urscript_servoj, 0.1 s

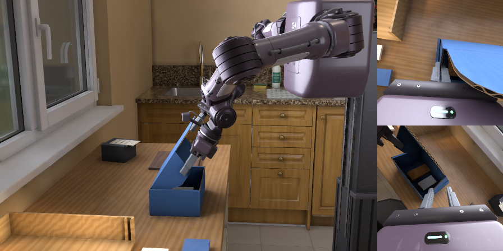R joints 80 87 -125 139 -2 -33 47, 403 -196 209, 65 30 -70, 66 -67 33, 33. L joints 81 26 -112 111 -56 -49 159, 457 37 146, 54 -8 -84, -13 -99 1, 2. Torso joints 900. Base. Camera 502 1345 588, -4 -97 -23, -100 5 -1
servoj([1.3928, 1.5217, -2.1750, 2.4184, -0.0293, -0.5831, 0.8280]) # right
rq_move(178) # right
servoj([1.4162, 0.4495, -1.9625, 1.9430, -0.9692, -0.8475, 2.7828]) # left
rq_move(250) # left
set_torso([0.900])
set_base([0.000, 0.000, 0.0000])

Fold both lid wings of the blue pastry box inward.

servoj([1.4083, 1.5768, -2.1482, 2.3979, -0.0762, -0.4378, 0.7046]) # right
rq_move(171) # right
servoj([1.4175, 0.4555, -1.9655, 1.9439, -0.9530, -0.8416, 2.7710]) # left
rq_move(254) # left
